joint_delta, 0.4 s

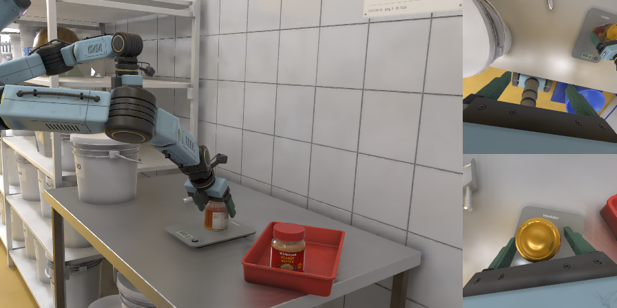R joints 92 41 -120 80 -97 27 -158, 623 -245 72, 54 26 -80, 43 -90 0, 93. L joints 110 10 -90 77 108 -97 69, 457 -1 325, 0 0 -100, 0 -100 0, 110. Torso joints 289. Camera -82 -1258 466, 59 79 -18, 81 -59 4

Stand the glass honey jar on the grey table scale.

R522517486533488502520517 L495501502505495501504500 T503
